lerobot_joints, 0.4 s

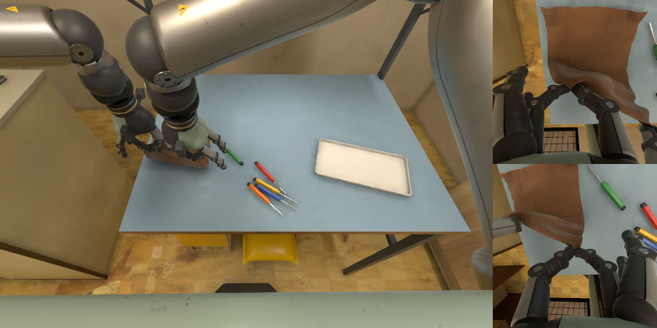R joints 121 -7 -111 98 -59 16 -70, 463 131 138, 18 8 -98, -4 -100 -9, 0, tips 0 -9 146, 23 78 145, 0 5 146, -23 78 145. L joints 120 45 -126 111 -66 12 -120, 521 255 98, 7 -4 -100, -5 -100 4, 0, tips 0 3 144, 23 -77 145, 0 -13 145, -23 -77 145. Torso joints 682. Base. Camera 127 1 577, 57 -1 -82, -1 -100 0
{"right_j1.pos": 121.3, "right_j2.pos": -7.2, "right_j3.pos": -110.8, "right_j4.pos": 98.2, "right_j5.pos": -59.1, "right_j6.pos": 15.8, "right_j7.pos": -70.0, "right_grip.pos": 0, "right_thumb_x.pos": 0.0, "right_thumb_y.pos": -9.1, "right_thumb_z.pos": 145.9, "right_index_x.pos": 23.0, "right_index_y.pos": 77.6, "right_index_z.pos": 145.2, "right_middle_x.pos": 0.0, "right_middle_y.pos": 5.2, "right_middle_z.pos": 146.0, "right_ring_x.pos": -23.0, "right_ring_y.pos": 77.8, "right_ring_z.pos": 145.3, "left_j1.pos": 119.9, "left_j2.pos": 45.3, "left_j3.pos": -125.7, "left_j4.pos": 110.6, "left_j5.pos": -66.1, "left_j6.pos": 12.1, "left_j7.pos": -120.2, "left_grip.pos": 0, "left_thumb_x.pos": 0.0, "left_thumb_y.pos": 3.5, "left_thumb_z.pos": 144.0, "left_index_x.pos": 23.0, "left_index_y.pos": -77.3, "left_index_z.pos": 145.4, "left_middle_x.pos": 0.0, "left_middle_y.pos": -13.3, "left_middle_z.pos": 144.8, "left_ring_x.pos": -23.0, "left_ring_y.pos": -77.5, "left_ring_z.pos": 145.0, "t1.pos": 681.9, "forward.pos": 0.0, "left.pos": 0.0, "turn_left.pos": 0.0}

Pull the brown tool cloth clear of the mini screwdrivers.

{"right_j1.pos": 118.7, "right_j2.pos": -8.7, "right_j3.pos": -111.2, "right_j4.pos": 102.6, "right_j5.pos": -58.1, "right_j6.pos": 13.1, "right_j7.pos": -65.0, "right_grip.pos": 0, "right_thumb_x.pos": 0.0, "right_thumb_y.pos": 19.8, "right_thumb_z.pos": 128.1, "right_index_x.pos": 23.0, "right_index_y.pos": 77.6, "right_index_z.pos": 145.3, "right_middle_x.pos": 0.0, "right_middle_y.pos": -32.3, "right_middle_z.pos": 118.3, "right_ring_x.pos": -23.0, "right_ring_y.pos": 78.4, "right_ring_z.pos": 145.1, "left_j1.pos": 118.3, "left_j2.pos": 45.5, "left_j3.pos": -126.9, "left_j4.pos": 112.9, "left_j5.pos": -65.7, "left_j6.pos": 13.1, "left_j7.pos": -118.7, "left_grip.pos": 0, "left_thumb_x.pos": 0.0, "left_thumb_y.pos": -20.2, "left_thumb_z.pos": 128.5, "left_index_x.pos": 23.0, "left_index_y.pos": -77.2, "left_index_z.pos": 145.4, "left_middle_x.pos": 0.0, "left_middle_y.pos": 21.7, "left_middle_z.pos": 123.5, "left_ring_x.pos": -23.0, "left_ring_y.pos": -77.9, "left_ring_z.pos": 145.0, "t1.pos": 681.2, "forward.pos": 0.0, "left.pos": 0.0, "turn_left.pos": 0.0}
